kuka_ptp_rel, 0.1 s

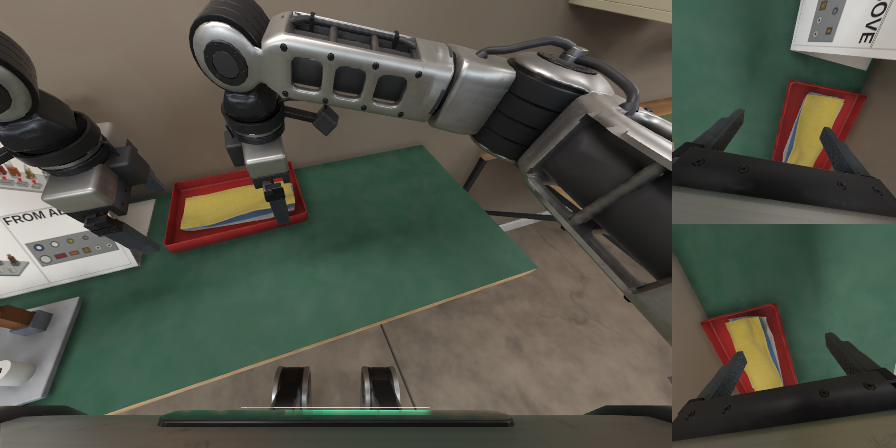R joints 90 -2 -81 87 81 -96 -19, 404 102 140, 15 5 -99, -95 -29 -16, 110. L joints 92 76 -80 132 89 -95 -18, 348 288 139, 15 4 -99, 95 28 16, 106. Torso joints 343. Base. Head 0 52. Camera 115 0 409, 62 0 -79, 0 -100 0

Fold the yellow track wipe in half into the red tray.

R: PTP_REL {A1 0.18, A2 -0.15, A3 0.40, A4 -0.50, A5 0.81, A6 -0.67, A7 -0.27}
L: PTP_REL {A1 0.30, A2 -0.53, A3 0.34, A4 -0.53, A5 1.08, A6 -0.93, A7 0.05}
L: GRIP(110.0)
